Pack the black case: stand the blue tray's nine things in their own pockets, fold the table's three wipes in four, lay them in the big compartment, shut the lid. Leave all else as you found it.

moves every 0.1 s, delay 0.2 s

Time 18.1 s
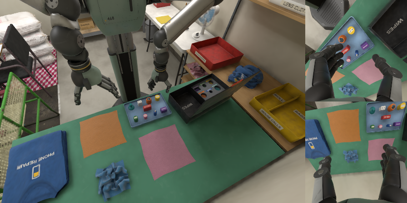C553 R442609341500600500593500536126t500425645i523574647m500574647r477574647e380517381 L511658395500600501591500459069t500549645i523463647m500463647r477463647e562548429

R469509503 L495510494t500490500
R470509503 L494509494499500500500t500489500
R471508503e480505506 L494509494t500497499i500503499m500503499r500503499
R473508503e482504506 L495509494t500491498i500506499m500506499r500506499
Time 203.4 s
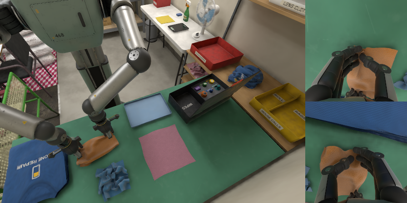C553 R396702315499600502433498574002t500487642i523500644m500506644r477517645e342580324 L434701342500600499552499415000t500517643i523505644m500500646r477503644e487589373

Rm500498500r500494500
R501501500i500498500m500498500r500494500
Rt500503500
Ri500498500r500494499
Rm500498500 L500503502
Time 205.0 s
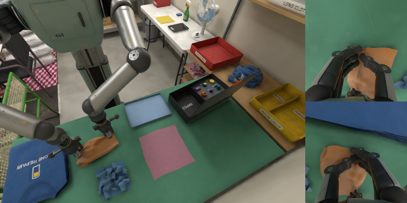C553 R396702315499600502432498574000t500491642i523494644m500504646r477512646e342580324 L434701342500600499552499415000t500517643i523505644m500500646r477504644e487589373

hold
R501499500t500501500i500504501m500498499r500499500
R501498499t500490502i500519503m500511501r500510501
R502497499t500479503i500532503m500520501r500522502
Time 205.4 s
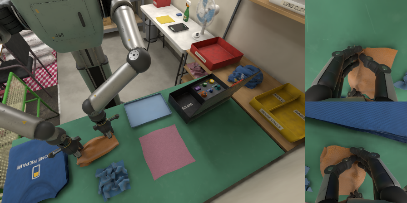C553 R396702315499600502433498574000t500491642i523494644m500504646r477510645e342580324 L434701342500600499552499415000t500517643i523505644m500500646r477504644e487589373

R502494499t500478503i500534502m500525501r500520502
R502492499499501500500t500478501r500518500
R502492499t500486501i500516500m500516500
R502494499i500508499
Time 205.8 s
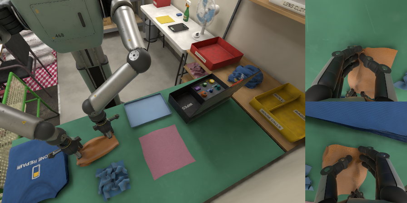C553 R396700314499600501433498574024t500477644i523519647m500519647r477525647e342579323 L434701342500600500552500415000t500517643i523505644m500500646r477504644e487589373

R502495499t500496500
hold
R500498501
hold
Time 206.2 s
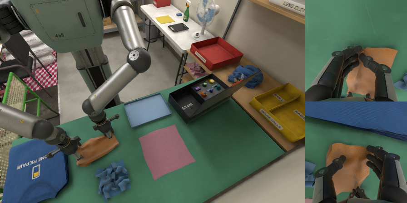C553 R397698313499600501433499575053t500464645i523534647m500534647r477534646e342578323 L434701342500600500552499415000t500517643i523505644m500500646r477504644e487589373

R500499501
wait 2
R500500501500501499500
R500500502500502499500
R500499503500504500500
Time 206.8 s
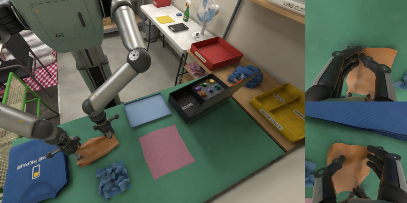C553 R397698313499600501433499575054t500463645i523535646m500535647r477535646e342577323 L434701342500600500552499415000t500517643i523505644m500500646r477504644e487589373

R500499503500505500500
R500500502500505500500
R500500502500505500500
R499500503500505500500
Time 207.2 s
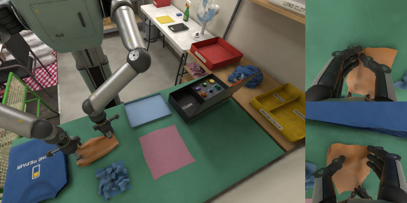C553 R397698314500600501439499579054t500463645i523535646m500535647r477535646e341578323 L434701342500600500552499415000t500517643i523505644m500500646r477504644e487589373

R499500503500505500500
R499500503500504500500
R499499503500505500500
R500499503500505500500
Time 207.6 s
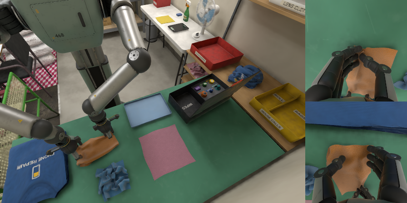C553 R397698315500600501444499583054t500463645i523535646m500535647r477535646e340579324 L434701342500600500552499415000t500517643i523505644m500500646r477504644e487589373

R500500503501504500500
R500503503501503500500
R500505502500502500500
R501505501
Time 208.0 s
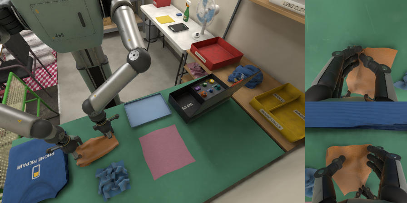C553 R396698315500600502450498587054t500463645i523535646m500535647r477535646e339580324 L434701342500600500552499415000t500517643i523505644m500500646r477504644e487589373

R500504501
R500502501
hold
hold
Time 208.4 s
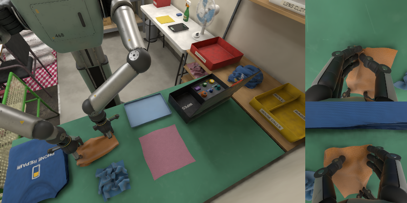C553 R396701316500600502451498587054t500463645i523535646m500535647r477535646e340581324 L434701342500600500552499415000t500517643i523505644m500500646r477504644e487589373

hold
R500500501
R500501501
R500501501
R500501501
R500502501
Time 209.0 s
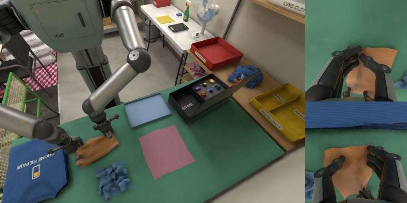C553 R396701316500600502451499587054t500464645i523535646m500535647r477535646e340582324 L434701342500600500552499415000t500517643i523505644m500500646r477504644e487589373

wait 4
Rt500503500i500497500m500496500r500497500
Rt500505500i500495500m500495500r500495500
hold
Ri500495500m500495500r500495500
Rt500505500i500495500m500495500r500496500
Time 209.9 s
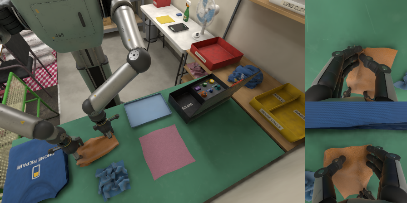C553 R396701315500600501451499587051t500465645i523533646m500533647r477532646e340582324 L434701342500600499552499415000t500517643i523505644m500500646r477504644e487589373

Ri500495500m500494500r500496500
Rt500505500i500495500r500496500
Ri500495500m500494500r500496500
Rt500505500i500495500m500494499r500496500
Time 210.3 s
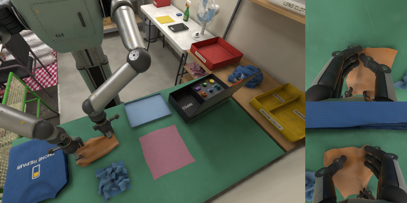C553 R396701315500600501451499587045t500467645i523528647m500529647r477527646e340582324 L434701342500600499552499415000t500517643i523505644m500500646r477504644e487589373

Ri500495500r500496500
Rt500505500i500495500m500494500r500496500
Rt500501500i500495500r500496500
Ri500495500m500496500r500496500
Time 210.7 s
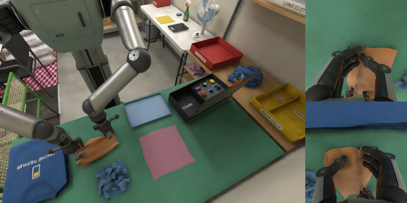C553 R396701315500600501451499587038t500468645i523523647m500524646r477523646e340582324 L434701342500600499552499415000t500517643i523505644m500500646r477504644e487589373

Ri500495500m500495500r500496500
Ri500495500m500494500r500496500
Rt500501500i500495500r500495500
Ri500494500m500494500
Rt500501500i500494500m500494500r500495500
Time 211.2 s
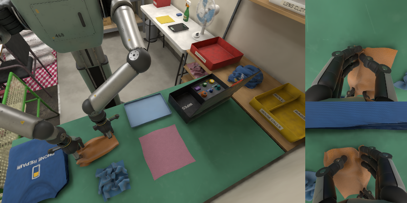C553 R396701315500600501451499587033t500468645i523518647m500519647r477519646e340582324 L434701342500600499552499415000t500517643i523505644m500500646r477504644e487589373

Rt500501500i500494500m500494500r500495500
Ri500494500m500493499r500495500
Ri500494499m500497499r500495500
Ri500493499r500495500
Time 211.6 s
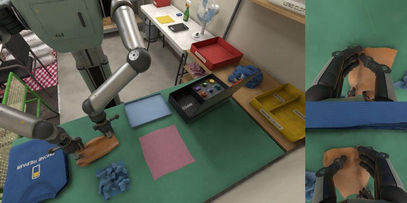C553 R396701316500600502451499587031t500467645i523512647m500515648r477514646e340582324 L434701342500600499552499415000t500517643i523505644m500500646r477504644e487589373

R500501501i500494499r500495500
Ri500494500r500495500
R500501501i500495500r500495500
R500502501i500495500r500495500
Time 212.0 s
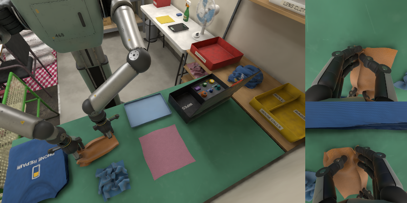C553 R396701316500600501451499587027t500468645i523505647m500512647r477508647e340582324 L434701342500600500552499415000t500517643i523505644m500500646r477504644e487589373

R500502501r500495500
Rt500501500i500498499m500499500r500499500
Rt500506499i500496498m500497499r500498499
Rt500511497i500494497m500494498r500496497
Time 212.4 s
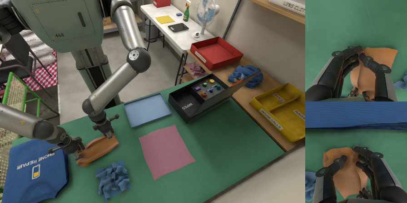C553 R396701316500600501451499587027t500468645i523503648m500512647r477503647e340582324 L434701342500600499552499415000t500517643i523505644m500500646r477504644e487589373

R500501501t500513497i500493497m500494498r500495497
Rt500512497i500494497m500495498
Ri500495498m500496499r500496499
R500501501t500506499m500496499r500496499
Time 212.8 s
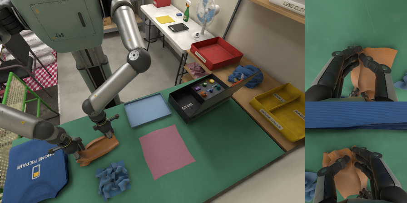C553 R396701316500600502451499587013t500476643i523498645m500507645r477500645e340582324 L434701342500600500552500415000t500517643i523505644m500500646r477504644e487589373

Rr500496500
Rm500497500
R500501501t500504500m500497500r500497500
Ri500499500r500497499
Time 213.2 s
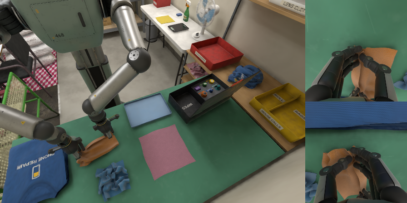C553 R396702316500600502451498587005t500482642i523495644m500504644r477497644e340582324 L434701342500600499552499415000t500517643i523505644m500500646r477504644e487589373

R500502500t500504499m500497499
Rt500504499m500496499
Rt500504499
hold
R500501501
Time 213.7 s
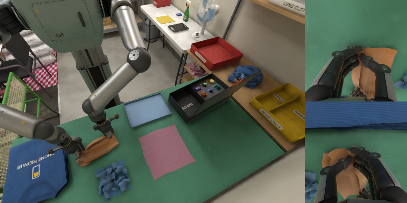C553 R396702316500600502451499587003t500482642i523495644m500503645r477496645e340582324 L434701342500600499552499415000t500517643i523505644m500500646r477504644e487589373

hold
Rt500504499
hold
R500502500
hold
hold
R500501500
hold
hold
R500502501m500496499
hold
hold
Rt500505499
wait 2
R500496501500499500500 L501497501
R500491502499497500500 L502491501501499500500
R501484503499496500500 L503485501m500506498
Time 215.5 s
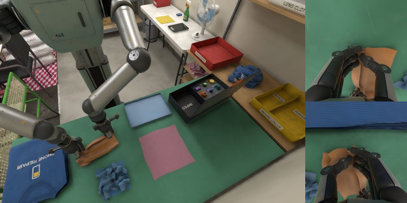C553 R396702316500600502451499587003t500483643i523495644m500503645r477496645e340582324 L434701342500600499552499415000t500517643i523505644m500500646r477504644e487589373

R501478505499497500500m500496498 L503480501
R502477506499500500500 L504478502500501500500t500493498
R502478506500502501500 L505478502500502500500
R503478505500503501500 L505479502500503500500
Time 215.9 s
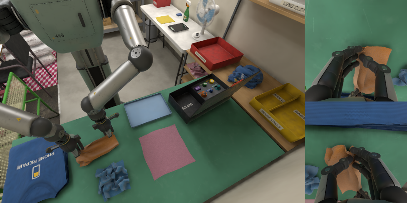C553 R396695317500600500447500585001t500484643i523495644m500503646r477495644e338578324 L435695342500600500553500415000t500516643i523505644m500499646r477504644e489586373

R503478506500503500500 L505479502500503500500t500493497m500507497r500501500
R503478507500503500500 L504479502500503500500
R502478507500503500500 L505479502500503500500
R502479506500503500500 L505480503501503500500
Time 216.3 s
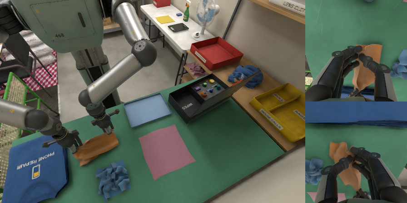C553 R397686319500600500450500587001t500484643i523495644m500502645r477495644e336573323 L437686343500600500550500413000t500516643i523506644m500499646r477504644e493580373

R502482505 L504482502t500493497
R502487504500502500500 L503487502500501500500
R502491503 L502491501500501500500
R501495503 L501495501500501500500
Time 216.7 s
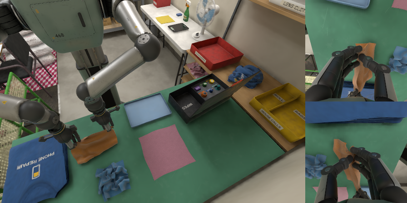C553 R398677321500600500453500588001t500484643i523495644m500502645r477495644e334569323 L439677343500600501547500412000t500516643i523506644m500499646r477504644e496574374

hold
R500499501
hold
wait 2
L500500502
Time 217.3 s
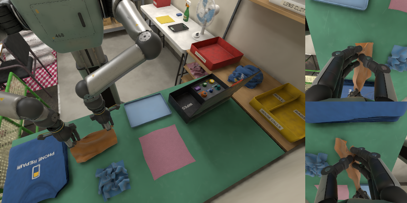C553 R398675321500600500455500589001t500484643i523495644m500502645r477495644e334568323 L439675343500600500546500411000t500516643i523506644m500499646r477504644e497573374

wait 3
R500493504500501500500e503493499 L501493503500501500500
R500485507e502491499 L501485504
R500478509500502500500e498489500 L502478505500502500500e502480499
R500474511500503500500 L502473506500503500500e502470499
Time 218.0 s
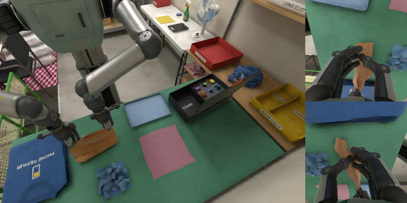C553 R398673322500600500455500589001t500484643i523495644m500502645r477495644e334567323 L439673344500600501545500411000t500516643i523506644m500499646r477504644e497572374

R499471512500503501500 L502471506500503500500e503471501
R499471512501503501500 L501471507500503500500e504475502
R500471512501502500500e499477502 L501471507500502500500e501472502
R500472513500502500500e499476503 L501473509500502500500e501471503
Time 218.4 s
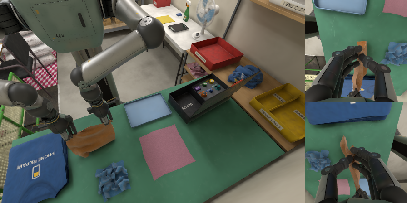C553 R398662327499600500459500591001t500484643i523495644m500502645r477495644e332561323 L439662346500600500541500409000t500516643i523506644m500499646r477504644e499562375

R499473515500502500500e499477503 L500473511500502500500e504477506
R498473515500502500500e500473504 L499472511500502500500e502475506
R498475515e499476505 L499475511e499472505
R498478513501501500500 L499478510500502500500e500477506
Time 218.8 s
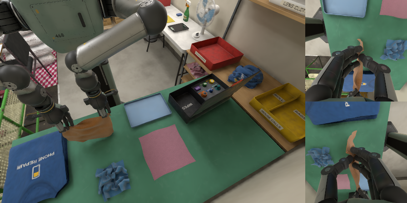C553 R397650332500600500462500592001t500484643i523495644m500502645r477494644e331550324 L439650350500600500538500408000t500516643i523506644m500499646r477505644e500550376

R498484510 L499484508e503487505
R499488506500501501500 L499489506
R500494504 L500494503501500500500
hold
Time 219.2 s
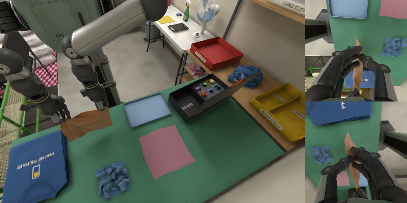C553 R396641337500600500463500593001t500484643i523495644m500502645r477494644e329542326 L439641353500600499536499407000t500516643i523506644m500499646r477505644e500540379

hold
L500500502
hold
hold
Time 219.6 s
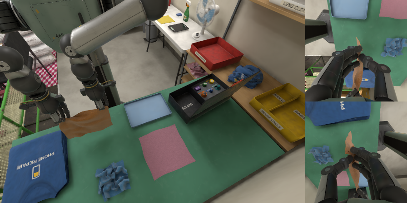C553 R396641337499600500464499593001t500484643i523495644m500502645r477494644e330542326 L439641353500600500536500407000t500516643i523506644m500499646r477505644e500539379

hold
hold
R500505500 L500505500
R500511499500500499500 L500510499
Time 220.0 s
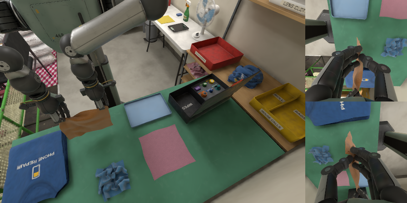C553 R396641337499600500464499593001t500484643i523495644m500502645r477494644e330542326 L439641354500600500536500407000t500516643i523506644m500499646r477505644e500539379

R501517498 L501514496
R500520497 L502516493
R501519495 L504515490
R503517492499500499500 L505512486499500500500
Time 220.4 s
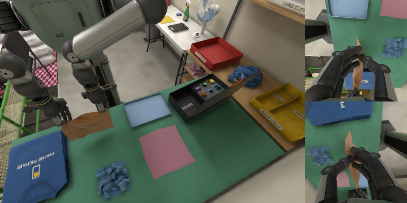C553 R396648336500600501464499593001t500484643i523495644m500502645r477494644e330546325 L439647351500600501536500407000t500516643i523506644m500499647r477505644e499544377

R504515489 L506510484
R505513485 L506509483
R506511483 L507510483
R507510482e510504497 L507511483
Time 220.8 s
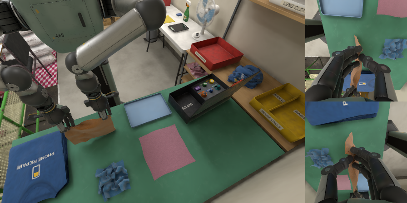C553 R397654331501600500464500593001t500484643i523495644m500502645r477494644e331550324 L441651345500600500536500407000t500516643i523506644m500499647r477505644e499546376

R507510482 L506510483
R507511482 L506510483
R506512482 L507511484
R506510483 L506510484
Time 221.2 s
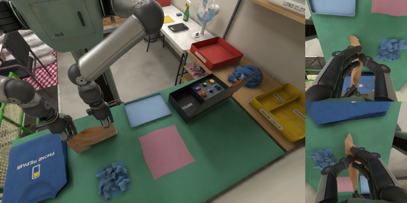C553 R401660322501600501464500593001t500484643i523495644m500502645r477494644e336553323 L445657336500600500536500407000t500516643i523506644m500499647r477505644e497550374

R506511483 L506511484
R507512483 L506512485
R507513483 L506512484
R506512484 L506511484
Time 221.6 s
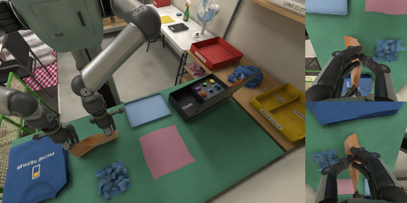C553 R404666314501600501464500593001t500484643i523495644m500502645r477494644e340557322 L448662329500600500536500407000t500516643i523506644m500499647r477505644e494554373

R506512484 L506512485
R506513484 L506512485
R506513483 L506512484
R506512483 L506511484
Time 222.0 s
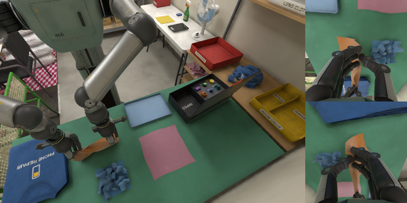C553 R407672306501600501464500593001t500484643i523495644m500502645r477494644e345561322 L450668321500600500536500407000t500516643i523506644m500499647r477505644e491558371

R506511485 L505510486
R505509487 L504509489
R504507491 L504506491
R503504494499500500500 L503504495
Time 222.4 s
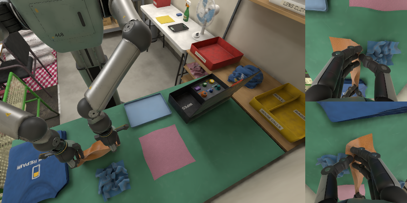C553 R410677299501600501464500593001t500484643i523495644m500502645r477494644e350564322 L453672315500600500536500407000t500516643i523506644m500499647r477504644e487562369

L501502499
hold
R500499501 L500499501
hold
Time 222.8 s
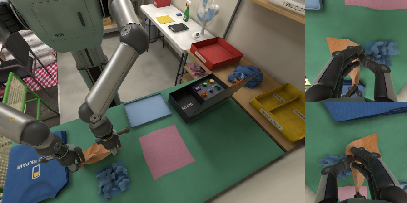C553 R411679297501600500464500593001t500484643i523495644m500502645r477494644e353566322 L454674312500600500536500407000t500516643i523506644m500499647r477504644e485564369

hold
hold
R501502500500499500500 L500502503500499500500
R502505499500498500500 L500506505500498500500
R502507498500497500500 L499510507500496500500
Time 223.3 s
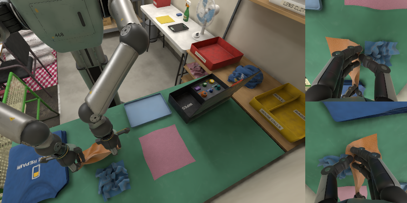C553 R411679297501600500464500593001t500484643i523495644m500502645r477494644e353566322 L454674312500600500536500407000t500516643i523506644m500499647r477504644e485564369

R502509496500497501500 L499513507500495500500
R502509495500496501500 L498513508500495500500
R503509497499496500500 L498511510499496500500
R502509499499496500500 L497510512499496500500
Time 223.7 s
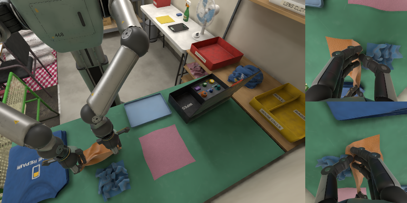C553 R411682295500600500460500592001t500484643i523495644m500502645r477494644e356568323 L453679314500600500541500409000t500516643i523506644m500499647r477504644e485567369

R500509502500496500500 L496509513500496500500e501506501
R499508504500496500500e506504501 L495508514500496500500e500503500
R498508506500496500500 L494507513500496500500e501507501
R499506507499495500500 L494507513500496500500e501509501
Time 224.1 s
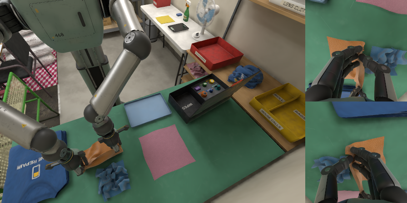C553 R412687294500600500454500589001t500484643i523495644m500502645r477494644e358571323 L452684319500600500547500412000t500516643i523506644m500499647r477504644e487570369

R498508508500495500500 L495508514500496500500e501508501
R498506508500497500500 L496508514e501506501
R497506509500498500500 L495508514
R496506511 L495508514
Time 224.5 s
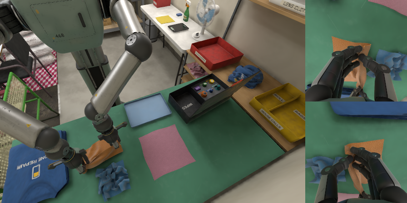C553 R411691297500600500448500585001t500484643i523495644m500502645r477494644e358572323 L449688325500600500553500415000t500516643i523506644m500499647r477504644e488573370

R496505512 L495507514
R496504511 L495506512
R497504510 L495506511
R498503507 L497504509
